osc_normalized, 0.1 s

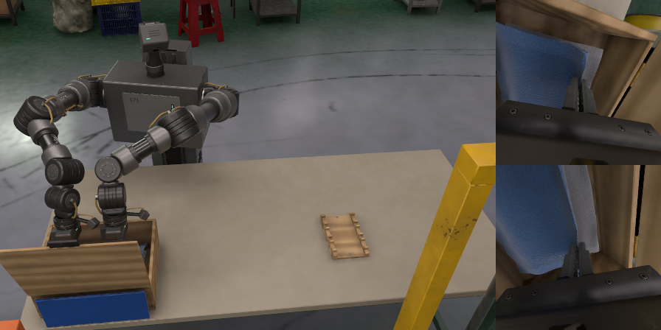R 708 -102 122, 32 8 -95, 92 22 33, 4. L 677 35 122, 31 8 -95, 92 22 32, 4. Base. Camera 1569 520 1259, -77 -9 -63, -12 99 1

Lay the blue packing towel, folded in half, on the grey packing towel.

[0.033, 0.006, -0.021, 0.000, -0.008, 0.000, 1.00, 0.035, 0.009, -0.021, 0.001, -0.006, 0.000, 1.00, 0.000, 0.000, 0.000]
